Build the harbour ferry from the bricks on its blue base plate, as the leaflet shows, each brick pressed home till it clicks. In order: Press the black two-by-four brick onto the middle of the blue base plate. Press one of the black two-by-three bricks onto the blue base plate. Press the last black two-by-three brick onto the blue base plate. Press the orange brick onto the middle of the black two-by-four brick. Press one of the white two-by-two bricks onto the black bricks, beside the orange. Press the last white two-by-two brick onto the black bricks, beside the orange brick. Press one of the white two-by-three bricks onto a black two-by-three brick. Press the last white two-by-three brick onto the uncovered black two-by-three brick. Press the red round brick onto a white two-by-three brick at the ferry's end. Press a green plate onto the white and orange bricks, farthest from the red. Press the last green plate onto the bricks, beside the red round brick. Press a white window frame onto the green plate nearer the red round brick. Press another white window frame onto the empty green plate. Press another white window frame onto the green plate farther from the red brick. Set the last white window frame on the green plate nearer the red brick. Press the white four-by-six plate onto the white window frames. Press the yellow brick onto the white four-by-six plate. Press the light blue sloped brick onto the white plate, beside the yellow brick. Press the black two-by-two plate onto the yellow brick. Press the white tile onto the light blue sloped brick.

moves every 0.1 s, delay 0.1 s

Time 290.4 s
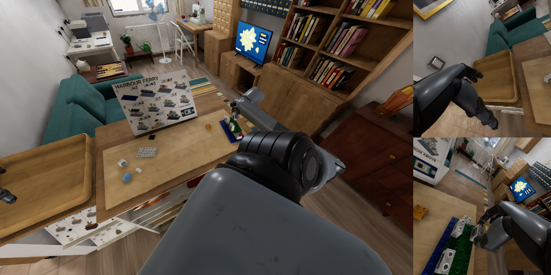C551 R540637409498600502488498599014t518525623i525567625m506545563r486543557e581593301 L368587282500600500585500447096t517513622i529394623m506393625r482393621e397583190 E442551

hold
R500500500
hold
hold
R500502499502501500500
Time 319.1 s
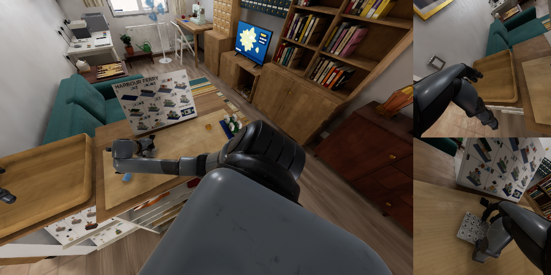C551 R416660356500600501519499598029t517515609i527578610m506544569r487540561e500615311 L368586282500600500585500447096t517513622i529394623m506393625r482393621e397583191 E442551

R501492501
R504485502500499500500e506499506
R511482504500496500500m500501498r500501499
R525483509500489500500
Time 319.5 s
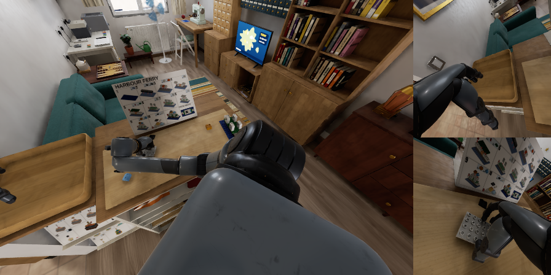C551 R417657356500600501519499598029t517515609i527578610m506544566r487541558e501615312 L368586282500600500585500447096t517513622i529394623m506393625r482393621e397583190 E442551

R539487515500482500500
R548489517500479500500
R549488519500478500500e566494513
R546488522500477500500e563486514
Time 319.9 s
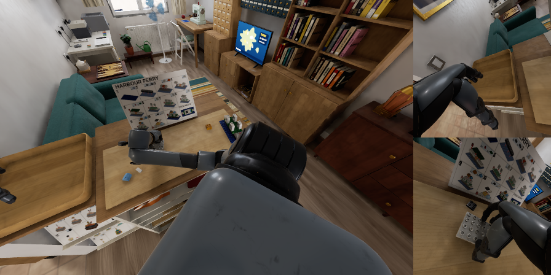C551 R431651362500600501496499600029t517515609i527578610m506545565r487542558e520616316 L368586282500600500585500447096t517513622i529394623m506393625r482393621e397583191 E442551

R543488527500477500500
R542489530500477500500
R542489531500477500500
R543488529500478500500
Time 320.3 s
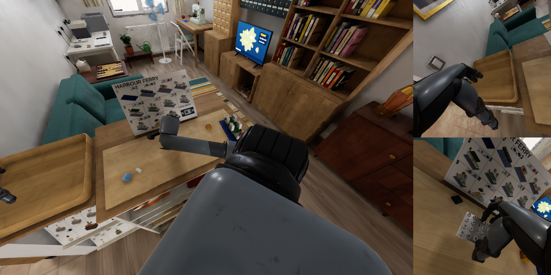C551 R450646373500600500462500593029t517515609i527578610m506545565r487542558e546609322 L368586282500600500585500447096t517513622i529394623m506393625r482393621e397583191 E442551

R544488528500478500500
R545489525500479500500e543461504
R546490523500479500500
R548490521500479500500
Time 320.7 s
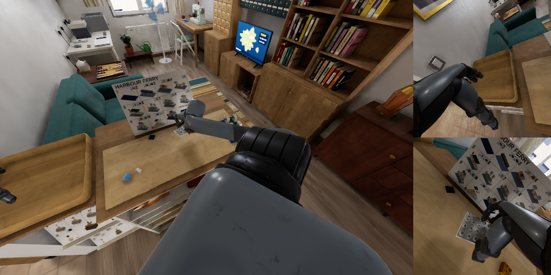C551 R469641385500600500434500576029t517515609i527578610m506545565r487542558e565594324 L368586282500600500585500447096t517513622i529394623m506393625r482393621e397583190 E442551

R549490519500480500500
R549489516500480500500
R550490514500480500500e519469495
R551490512500479499500e513482493
